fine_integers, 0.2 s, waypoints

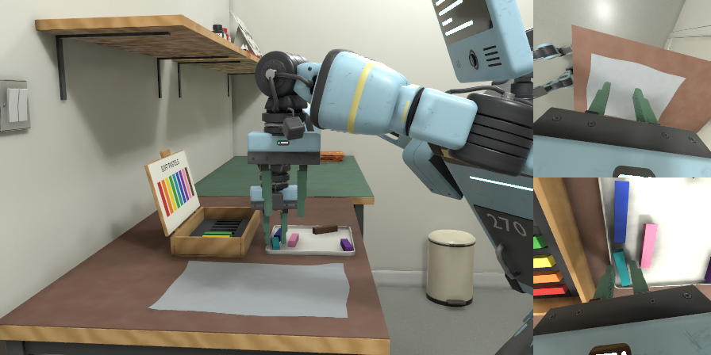R 516 -335 825, 0 0 -100, -96 29 0, 26. L 622 -7 975, 1 0 -100, 90 -44 1, 40. Base. Camera 912 721 1152, -33 -93 -16, -94 34 -2
51589,-33485,82474,-18710,25211,14,2644,62217,-699,97486,26632,16544,70,4045,0,0,0

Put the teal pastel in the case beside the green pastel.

51583,-33493,82464,-18711,25204,12,1256,62244,-711,97486,26634,16543,68,4045,6,-1,1
